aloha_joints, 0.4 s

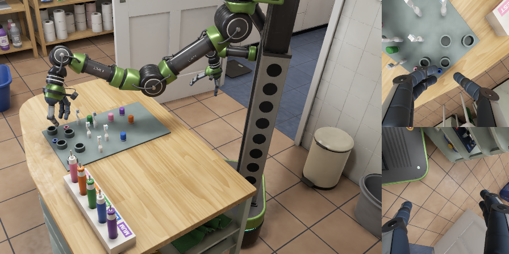R joints -1 -48 138 0 -109 0, 185 -219 760, 36 0 -93, 93 0 36, 126, tips 0 -75 146, 12 74 147, -12 74 147. L joints 19 47 69 -35 -95 -126, 680 491 967, -1 -1 -100, 12 99 -1, 30, tips 0 24 146, 12 -23 147, -12 -23 147. Torso joints 566. Base. Camera 103 1579 1806, 6 -80 -59, -99 -12 6
[0.327, 0.817, 1.198, -0.616, -1.657, -2.191, 0.24, 0.000, 0.024, 0.146, 0.012, -0.023, 0.147, -0.012, -0.023, 0.147, -0.010, -0.843, 2.416, 0.003, -1.896, 0.007, 1.00, 0.000, -0.075, 0.146, 0.012, 0.074, 0.147, -0.012, 0.074, 0.147, 0.566, 0.000, 0.000, 0.000]

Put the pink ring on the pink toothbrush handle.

[0.169, 0.798, 1.071, -0.665, -1.633, -1.963, 0.23, 0.000, 0.024, 0.146, 0.012, -0.022, 0.147, -0.012, -0.023, 0.147, -0.010, -0.843, 2.416, 0.003, -1.896, 0.006, 1.00, 0.000, -0.075, 0.146, 0.012, 0.074, 0.147, -0.012, 0.074, 0.147, 0.566, 0.000, 0.000, 0.000]
